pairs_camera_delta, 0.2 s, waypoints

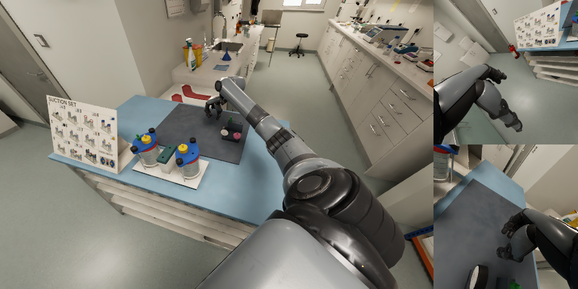R -17 -154 844, 0 70 71, -84 -39 38, 33, tips 17 22 123, 26 72 124, 6 72 125, -13 40 67. L -577 248 72, 0 71 71, 62 56 -56, 96, tips 17 13 122, 29 -106 123, 6 -107 125, -18 -107 121. Base. Head -38 45. Camera 629, 0 -71 -71

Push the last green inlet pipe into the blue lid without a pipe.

R: position x=+2 y=+0 z=-2 rotation rx=+0.0 ry=-0.1 rz=+0.0 grip=+1 thumb thumb_x=+0 thumb_y=-1 thumb_z=+0 index index_x=+0 index_y=+0 index_z=+0 middle middle_x=+0 middle_y=+1 middle_z=+0 ring ring_x=+0 ring_y=+0 ring_z=+0 | L: position x=+1 y=-1 z=-1 | base forward=+32 left=-1 turn_left=-5.5 | head pan=+0.1 tilt=+0.0
